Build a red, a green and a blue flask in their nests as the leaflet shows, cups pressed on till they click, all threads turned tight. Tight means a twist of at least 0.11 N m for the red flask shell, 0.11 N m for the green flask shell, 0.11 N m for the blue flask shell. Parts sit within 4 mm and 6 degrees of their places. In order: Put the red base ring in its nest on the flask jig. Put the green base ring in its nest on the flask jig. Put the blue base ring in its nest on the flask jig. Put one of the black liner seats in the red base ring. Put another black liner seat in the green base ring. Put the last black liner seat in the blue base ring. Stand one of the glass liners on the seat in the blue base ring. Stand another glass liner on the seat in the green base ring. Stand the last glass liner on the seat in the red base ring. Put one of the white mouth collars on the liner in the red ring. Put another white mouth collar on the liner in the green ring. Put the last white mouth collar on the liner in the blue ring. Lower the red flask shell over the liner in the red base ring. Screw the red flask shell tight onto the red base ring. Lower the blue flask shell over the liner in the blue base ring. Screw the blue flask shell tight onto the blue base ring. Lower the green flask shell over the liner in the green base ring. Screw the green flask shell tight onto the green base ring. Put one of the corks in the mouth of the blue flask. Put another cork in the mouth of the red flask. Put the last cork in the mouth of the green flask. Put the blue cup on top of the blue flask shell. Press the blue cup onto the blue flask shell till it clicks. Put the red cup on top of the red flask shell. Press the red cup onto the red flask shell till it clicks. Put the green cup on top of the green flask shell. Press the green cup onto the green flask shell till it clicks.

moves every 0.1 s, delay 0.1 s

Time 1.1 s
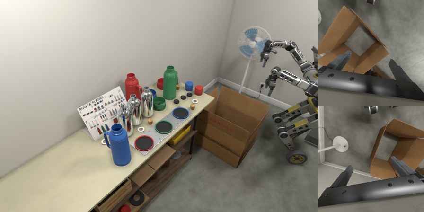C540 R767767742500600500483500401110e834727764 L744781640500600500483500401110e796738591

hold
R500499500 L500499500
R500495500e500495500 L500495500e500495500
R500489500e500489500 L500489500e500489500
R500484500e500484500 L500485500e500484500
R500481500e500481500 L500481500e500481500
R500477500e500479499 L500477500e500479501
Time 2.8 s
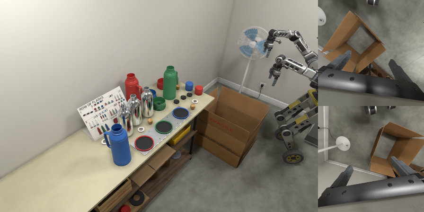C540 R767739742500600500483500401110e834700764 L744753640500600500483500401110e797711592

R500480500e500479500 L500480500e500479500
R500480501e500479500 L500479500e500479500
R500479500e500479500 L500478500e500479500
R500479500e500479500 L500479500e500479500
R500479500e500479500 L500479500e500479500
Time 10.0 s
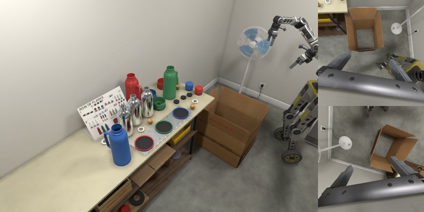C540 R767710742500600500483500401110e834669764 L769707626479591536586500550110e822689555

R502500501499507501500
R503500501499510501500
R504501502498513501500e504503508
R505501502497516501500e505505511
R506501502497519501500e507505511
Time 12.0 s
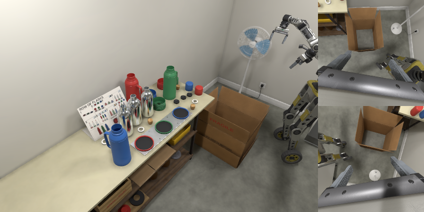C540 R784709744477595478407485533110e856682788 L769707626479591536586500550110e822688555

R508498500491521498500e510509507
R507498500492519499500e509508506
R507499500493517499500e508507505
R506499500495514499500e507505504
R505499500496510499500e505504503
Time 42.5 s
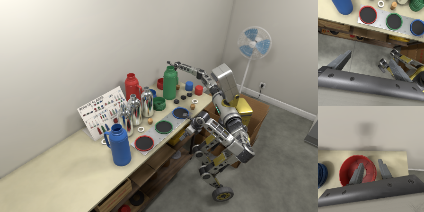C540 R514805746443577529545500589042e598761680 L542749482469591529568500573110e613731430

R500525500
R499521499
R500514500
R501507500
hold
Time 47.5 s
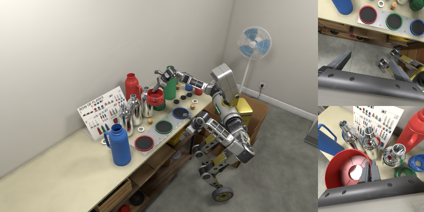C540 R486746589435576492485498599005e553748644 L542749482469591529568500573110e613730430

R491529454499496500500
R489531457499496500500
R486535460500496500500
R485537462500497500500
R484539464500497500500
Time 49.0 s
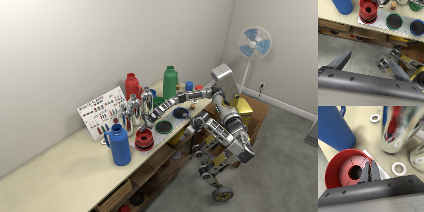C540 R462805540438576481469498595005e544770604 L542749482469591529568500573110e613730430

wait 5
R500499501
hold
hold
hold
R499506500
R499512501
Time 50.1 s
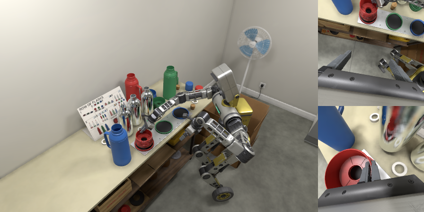C540 R462807541438576481469498595005e544771605 L542749482469591529568500573110e613730430

R499514501
R499512501
R500510500
R501508499
R500505500
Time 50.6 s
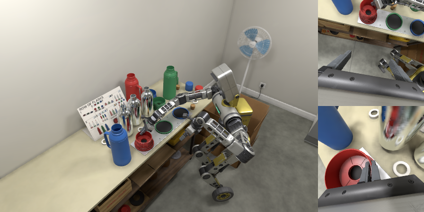C540 R462813541438576481469498595005e545774604 L542749482469591529568500573110e613730430

hold
R500502499500500500500
hold
hold
R500502499
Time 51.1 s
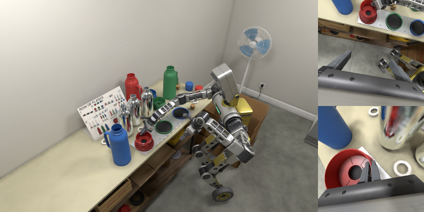C540 R461814541438576480469499595005e545775604 L542749482469591529568500573110e613730430

R500503499
hold
R500503499501500500517
hold
R500501500500500501500
hold
R500498500
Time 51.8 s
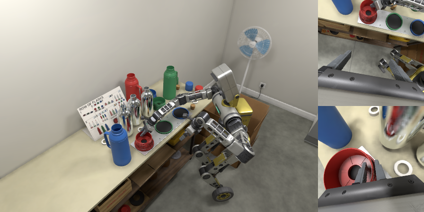C540 R462815541439577481468499595022e545775604 L542749482469591529568500573110e613731430

R500489500
R500476500
R503467504500499501500
R507465509499498502520
R515471522499496502500
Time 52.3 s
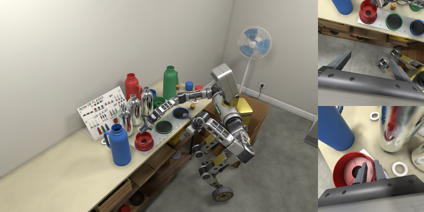C540 R462806541438576480468498595022e544771606 L542749482469591529568500573110e613730430

R524479534499494501500
R528486541500493500500
R529490542500493500500
R529494543500493499500
R528496545501493498500
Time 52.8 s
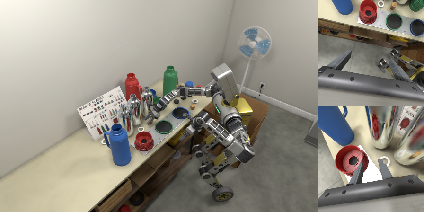C540 R474795559438574473458499591042e548771632 L542749482469591529568500573110e613731430

R527499547502494496500
R526500547502495495500
R525501547503496494500
R525503548503496494500
R524504550504497493500
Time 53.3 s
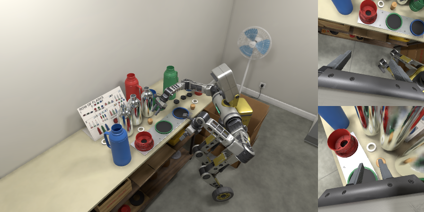C540 R489793583446578469449499586042e561770655 L542749482469591529568500573110e613731430

R522504551505497491500
R520505551506498490500
R519507552507499489500
R517508553507499488500
R513509552507499488500
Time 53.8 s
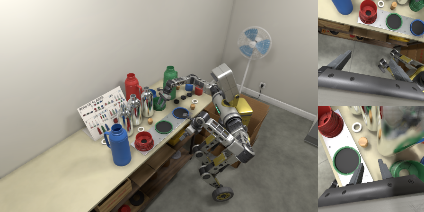C540 R501796611460588475446499584042e576766670 L542749482469591529568500573110e613731430

R509513547507500488500
R505517539507500489500
R502518523505500494500
R501517507
R500511500
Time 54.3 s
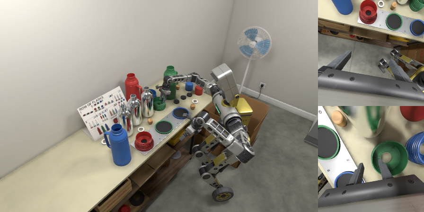C540 R506803633478596485445500583042e581764673 L542749482469591529568500573110e613731430

hold
hold
hold
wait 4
R500508499500500499500
R500517500
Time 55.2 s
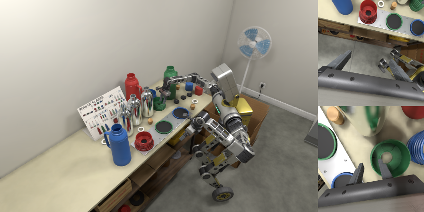C540 R506806633478596486445499583042e581765673 L542749482469591529568500573110e613730430

R500524500
R500524501
R501520500
R501514500
R500507500
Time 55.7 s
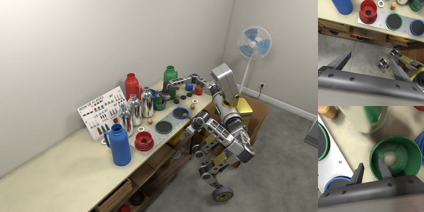C540 R506817632479597486445500584042e582768673 L542749482469591529568500573110e613730430

hold
hold
R500500500500500500460
R500500500500501500460
R500500500500501500467
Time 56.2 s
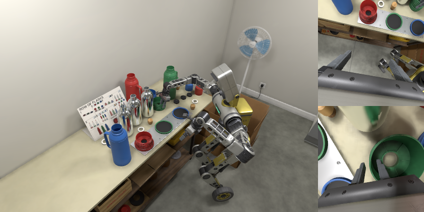C540 R506818633479597486445500584018e582768673 L542749482469591529568500573110e613730430

hold
hold
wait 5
R500489501
R502479499500499500500e499490501
R510475490500495500500e501490502
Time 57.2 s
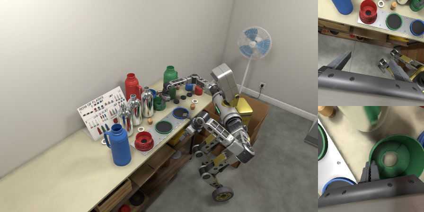C540 R506817633479597486446500584003e582768673 L542749482469591529568500573110e613731430

R520478480500490500500
R527484470500486500500
R529490462500485500500
R525492456500485499500
R520491453500484499500
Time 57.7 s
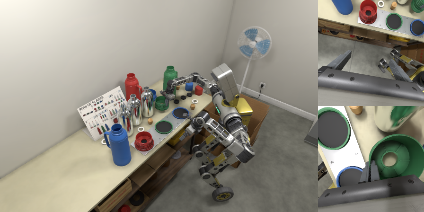C540 R516807620481597483431499572003e583765674 L542749482469591529568500573110e613730430

R514491452499484500500
R509491451499484500500
R505492450500484500500
R503494449500484500500
R502497449500483500500e468502467
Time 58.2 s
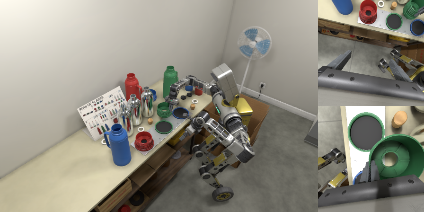C540 R523802594488597478413500549003e569767664 L542749482469591529568500573110e613730430

R502500450500483500500e471501466
R501507457499485500500
R501512467499488501500
R501515483500493501500
R500514494
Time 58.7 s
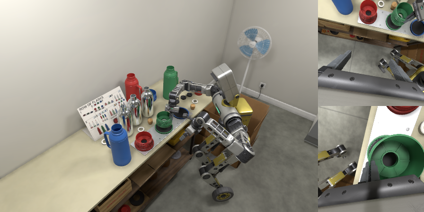C540 R524804570495597475402500522003e556770648 L542749482469591529568500573110e613730430

R500509500
hold
hold
hold
R499505499
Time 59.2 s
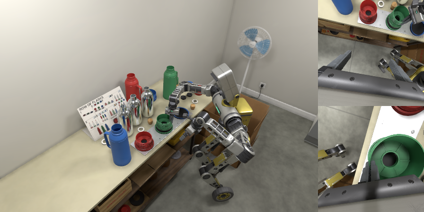C540 R524808569495597475402500520003e555772647 L542749482469591529568500573110e613730430

R499511499
R499513499
R499511500
R499510500
R500508500
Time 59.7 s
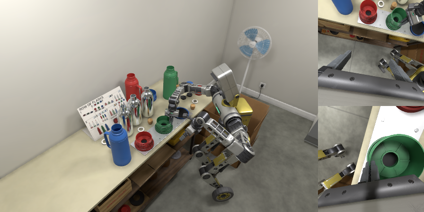C540 R524814568495597475402500520003e556774647 L542749482469591529568500573110e613730430

R500504500
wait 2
R500501500
hold
R500501500
R500501500500500499519
hold
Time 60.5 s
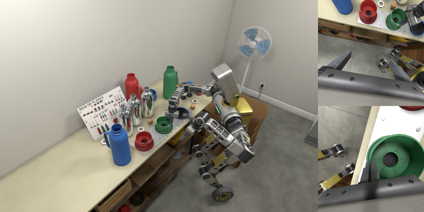C540 R524815568494597475402499520003e556775647 L542749482469591529568500573110e613730430

hold
hold
R500498500
R500488500
R500476500
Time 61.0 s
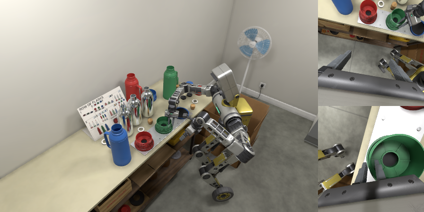C540 R524815569495597475402500520022e556775647 L542749482469591529568500573110e613730430

R500468500499503501500
R500468502498507501520
R499470506497513501500
R498473511496517501500
R497476515496518501500
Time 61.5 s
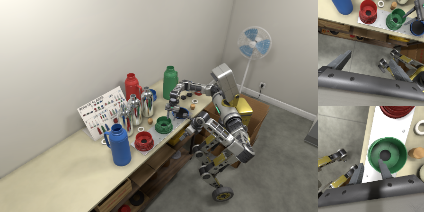C540 R523799570490596473406500534042e556769648 L542749482469591529568500573110e613730430

R497478518496518501500
R497480521497519502500
R496481523497519502500
R494483524497518502500
R493485525497518502500
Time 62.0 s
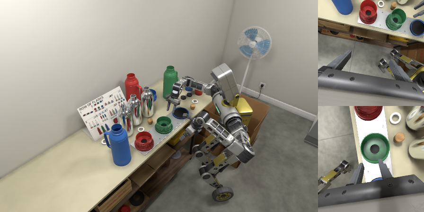C540 R521787581477593472423500564042e561764656 L542749482469591529568500573110e613730430

R492487526497519503500
R490488526498519503500
R489490527498518503500
R488491528498518503500
R487493528499519503500
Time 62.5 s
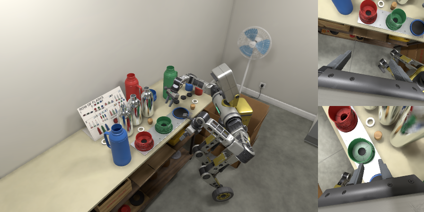C540 R517781595463590478450501586042e568761664 L542749482469591529568500573110e613730430

R486494528499519503500
R485495528499519503500
R485496528499519503500
R485498528500519503500
R484499528500519504500
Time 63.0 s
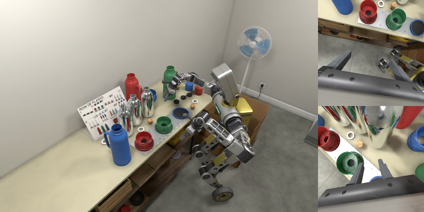C540 R509778611453588491483501599042e573760668 L542749482469591529568500573110e613730430

R484500528500519503500
R485501528500518503500
R485502528501518503500
R485503529501519503500e501498501
R486504529501519503500
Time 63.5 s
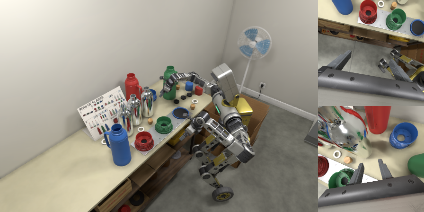C540 R501778626448585509518500598042e575760669 L542749482469591529568500573110e613730430

R487505529501519503500
R488507529501519502500
R488507529501519502500
R490507529501519502500
R491509529501519502500
